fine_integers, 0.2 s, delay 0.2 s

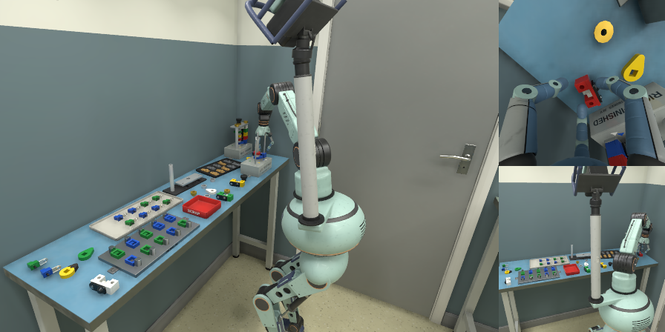R 397 -480 54, 0 0 -100, 93 38 0, 50, tips 0 -32 146, 29 16 147, -29 17 146. Base. Camera -302 1072 597, 42 -83 -36, -89 -46 3
39691,-48049,5376,17535,26023,0,4963,0,-3248,14617,2858,1605,14671,-2867,1674,14621,0,0,0

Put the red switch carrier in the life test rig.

39638,-48344,2577,17530,26016,-5,3828,0,-2448,14617,2008,1155,14671,-2167,1224,14621,0,14,0
